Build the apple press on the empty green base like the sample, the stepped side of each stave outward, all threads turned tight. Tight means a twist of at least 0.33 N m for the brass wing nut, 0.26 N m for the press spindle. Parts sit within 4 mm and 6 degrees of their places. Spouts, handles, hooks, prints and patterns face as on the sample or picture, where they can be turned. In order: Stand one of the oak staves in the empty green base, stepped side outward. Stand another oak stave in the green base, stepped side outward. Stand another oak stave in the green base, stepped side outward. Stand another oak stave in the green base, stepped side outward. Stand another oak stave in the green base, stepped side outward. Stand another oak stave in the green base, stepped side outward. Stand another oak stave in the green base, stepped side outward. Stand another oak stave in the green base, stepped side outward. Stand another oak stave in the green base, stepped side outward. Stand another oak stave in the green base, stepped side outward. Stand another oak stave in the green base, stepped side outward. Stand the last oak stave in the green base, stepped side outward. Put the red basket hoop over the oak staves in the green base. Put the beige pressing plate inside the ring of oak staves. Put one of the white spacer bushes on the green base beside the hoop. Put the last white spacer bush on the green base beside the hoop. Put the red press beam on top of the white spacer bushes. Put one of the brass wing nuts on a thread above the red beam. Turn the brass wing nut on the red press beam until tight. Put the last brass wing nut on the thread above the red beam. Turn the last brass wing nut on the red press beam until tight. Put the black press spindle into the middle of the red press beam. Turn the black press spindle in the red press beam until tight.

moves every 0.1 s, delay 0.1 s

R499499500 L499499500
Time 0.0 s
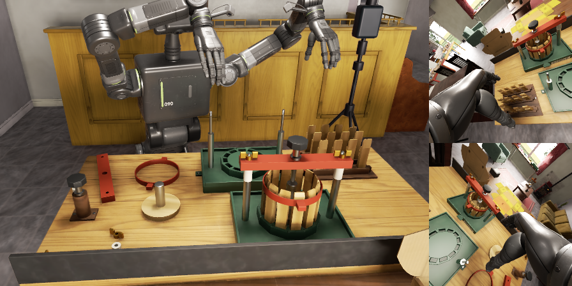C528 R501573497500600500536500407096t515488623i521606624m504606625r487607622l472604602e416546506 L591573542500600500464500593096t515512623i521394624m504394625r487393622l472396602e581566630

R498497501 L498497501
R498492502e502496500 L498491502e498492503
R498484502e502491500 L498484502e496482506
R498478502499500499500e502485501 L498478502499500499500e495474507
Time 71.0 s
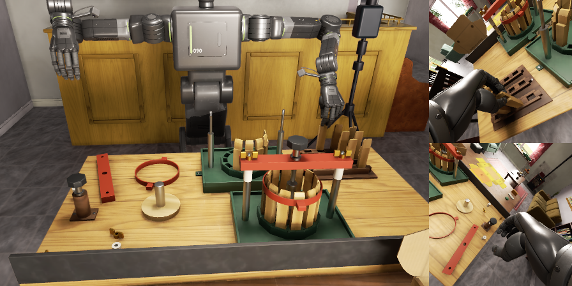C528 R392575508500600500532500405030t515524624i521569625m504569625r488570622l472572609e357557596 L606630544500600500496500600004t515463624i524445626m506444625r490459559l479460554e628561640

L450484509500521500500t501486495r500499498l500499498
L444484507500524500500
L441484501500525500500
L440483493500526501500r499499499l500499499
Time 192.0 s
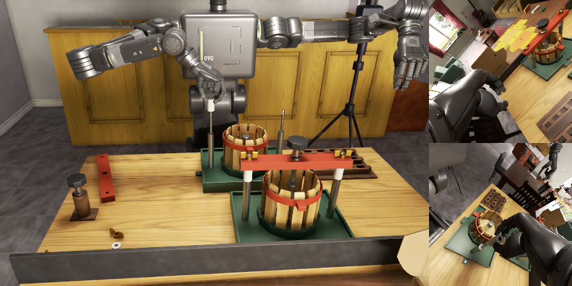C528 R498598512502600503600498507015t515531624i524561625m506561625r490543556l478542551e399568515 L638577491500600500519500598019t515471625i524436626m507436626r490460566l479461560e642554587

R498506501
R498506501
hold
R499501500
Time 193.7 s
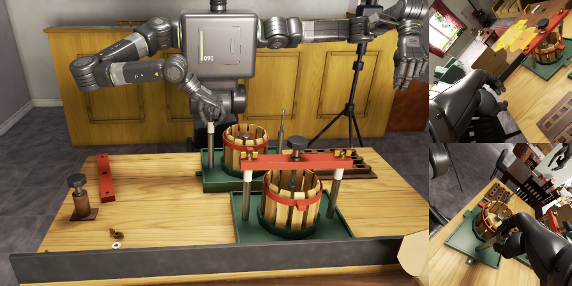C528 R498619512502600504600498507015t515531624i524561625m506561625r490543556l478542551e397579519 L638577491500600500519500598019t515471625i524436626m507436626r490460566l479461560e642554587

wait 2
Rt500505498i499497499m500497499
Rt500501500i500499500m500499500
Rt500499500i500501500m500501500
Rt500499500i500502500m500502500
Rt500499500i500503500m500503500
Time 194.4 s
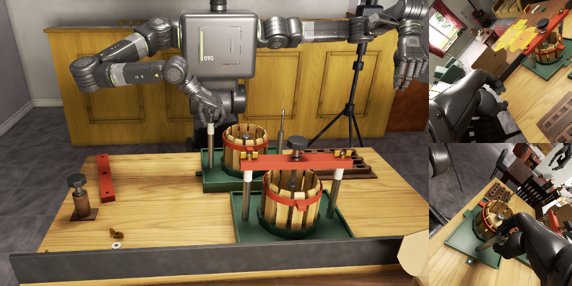C528 R498619512502600503600498507018t515529624i524562626m506562625r490543556l478542551e397579519 L638577491500600500519500598019t515471625i524436626m507436626r490460566l479461560e642554587

Rt500498500i500503500m500503500
Rt500494500i500507500m500506500r500498503l500500502
Rt500495500r500497504l500499503
Rr500498506l501497504
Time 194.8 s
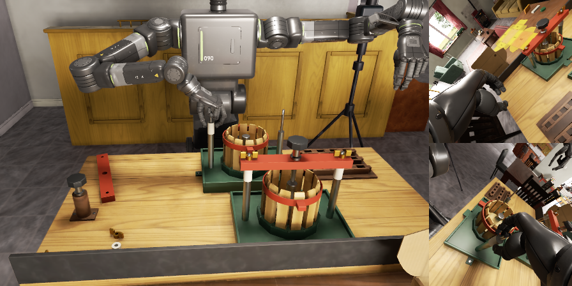C528 R498619512502600503600498507027t515526624i524567625m506568625r490542558l478541552e397579519 L638577491500600500519500598019t515471625i524436626m507436626r490460566l479461560e642554587

Rl501498505
R499495501l500500503
R499486501r500500502l500500503e500490496
R498475500r500500502
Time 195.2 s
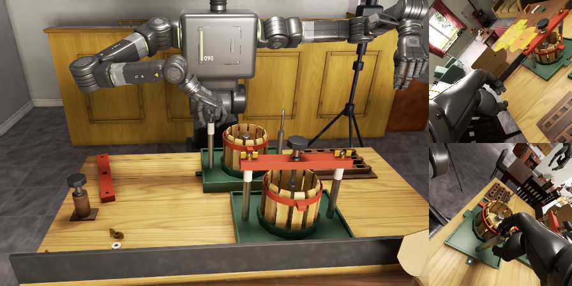C528 R498618512502600503600498507031t515524624i524570625m506570625r490540563l478539557e397579519 L638577491500600500519500598019t515471625i524436626m507436626r490460566l479461560e642554587

R498468499500501500500r500500502l501500502
R496465495500503500500r500500502
R493467490500506500500
R487476481500512500500t500499500i499501500m500501500
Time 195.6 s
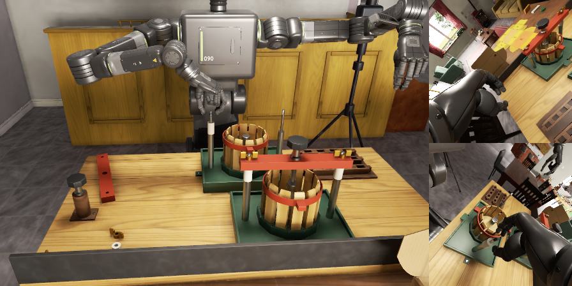C528 R498605511502600503600498504031t515524624i524570625m506570625r490540565l479539559e397573517 L638577491500600500519500598019t515471625i524436626m507436626r490460566l479461560e642554587

R481490471500519500500
R476505462500524500500i500501500
R472518456500528501500
R470525452500531501500
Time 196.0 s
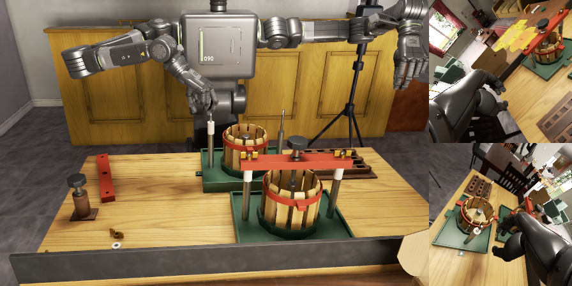C528 R490603498503600502597498476033t515523624i524571625m506571625r490540566l479539559e392569521 L638577491500600500519500598019t515471625i524436626m507436626r490460566l479461560e642554587

R470527451499532501500
R470527451499531500500e494505509
R469527451499531500500
R469527450499532501500
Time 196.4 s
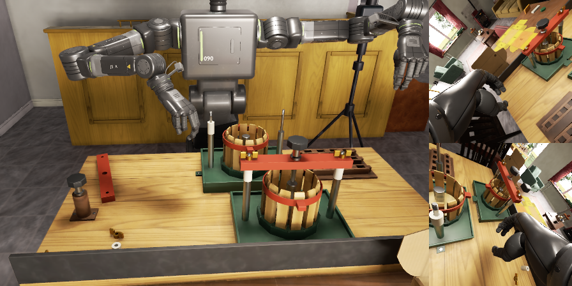C528 R478614477503600502577499436033t515523624i524571625m506571625r490540566l479539559e388572526 L638577491500600500519500598019t515471625i524436626m507436626r490460566l479461560e642554587

R470527450499532501500
R470527451499532501500
R469527450500532501500
R470527450500532501500
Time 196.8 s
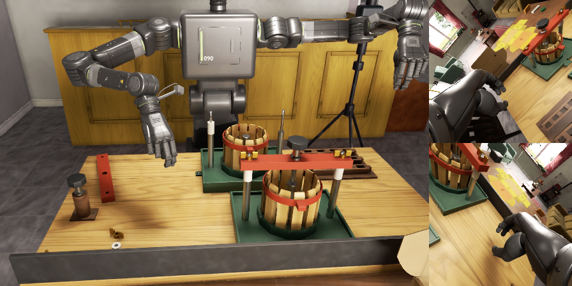C528 R465625457502600500540500408033t515523624i524571626m506571625r490540566l479539559e389576526 L638577491500600500519500598019t515471625i524436626m507436626r490460566l479461560e642554587

R471527450499532501500e521512484
R470527451499532501500
R470527450499532501500
R471526452500532501500
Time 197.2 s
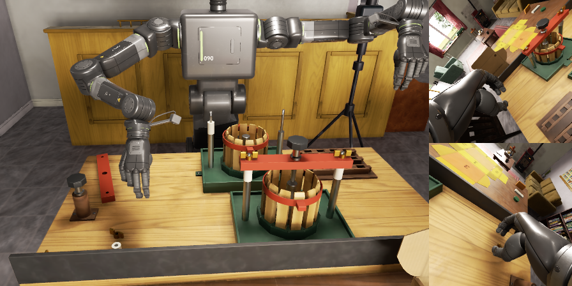C528 R453637436501600500496500400033t515523624i524571626m506571625r490540566l479539559e398581520 L638577490500600500519500598019t515471625i524436626m507436626r490460566l479461560e642554587

R472525453500531501500
R475523456500528501500
R479520464499523501500
R485518475499517501500
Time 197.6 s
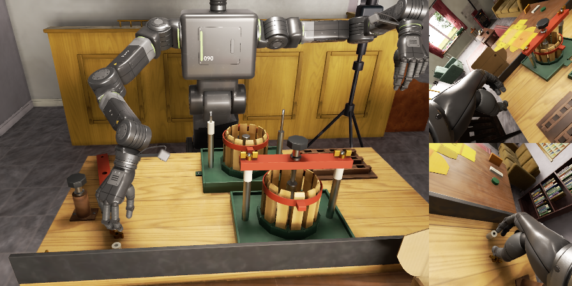C528 R442647417501600501455501410033t515523624i524571626m506571625r490540566l479539559e415586510 L638577490500600500519500598019t515471625i524436626m507436626r490460566l479461560e642554587

R491517486499510501500
R497513494
R499507499499501500500
hold
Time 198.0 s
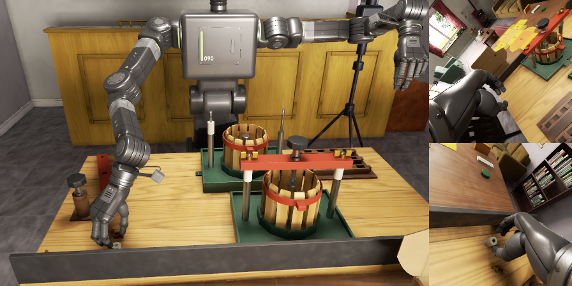C528 R438654411500600500445500417033t515523624i524571626m506571625r490540566l479539559e428587506 L638577490500600500519500598019t515471625i524436626m507436626r490460566l479461560e642554587

hold
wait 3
R500499501
hold
R500499501
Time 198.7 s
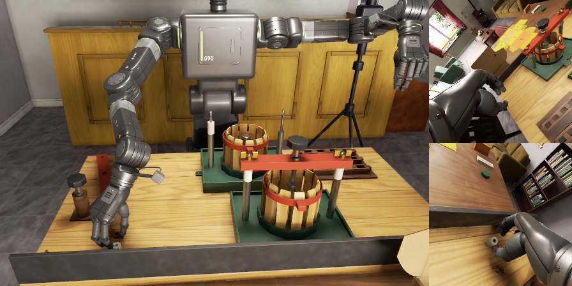C528 R439654411500600500444500417033t515523624i524571625m506571625r490540566l479539559e428588506 L638577490500600500519500598019t515471625i524436626m507436626r490460566l479461560e642554587

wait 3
R499507501
R498515501
R498518501
R498514501t500503500i500497500m500497500
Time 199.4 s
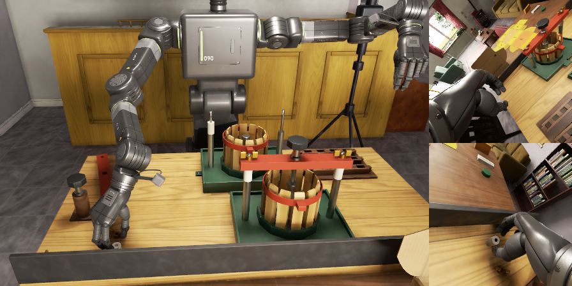C528 R439657411500600500444500417033t515523624i524571626m506571625r490540566l479539559e430589506 L638577490500600500519500598019t515471625i524436626m507436626r490460566l479461560e642554587

R499508501t500505500i500495500m500495500
Rt500505500i500494500m500495500
Rt500505500i500494500m500495500
Rt500504500i500494500m500495500
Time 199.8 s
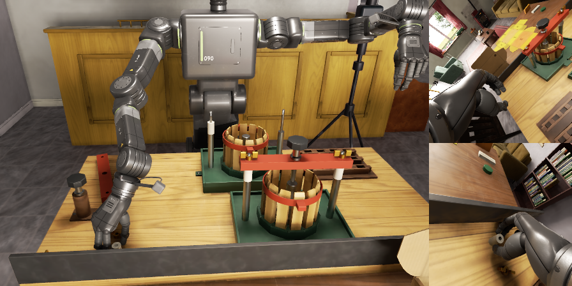C528 R439661411500600500444500417024t515527624i524566626m506566625r490540566l479539559e433590506 L638577490500600500519500598019t515471625i524436626m507436626r490460566l479461560e642554587

Rt500504500i500494500m500495500
Rt500499500i500494500m500495500
Rt501504499i499498499m500498499
Rt501512496i499496498m500497497r500500498l500500498
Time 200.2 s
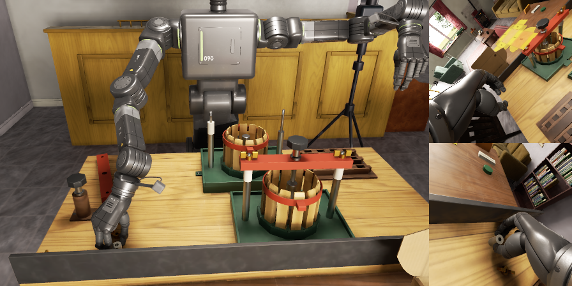C528 R438661411500600500444500417018t515529625i524560626m506561626r490540566l479539559e433590506 L638577490500600500519500598019t515471625i524436626m507436626r490460566l479461560e642554587

Rt502520494i498495497m500495497r500500497
R499498501i499493497m500493497r500500497l501500497
R499492501t502516495i499492497m500492497r500500497
R500486502r500500497l501501498
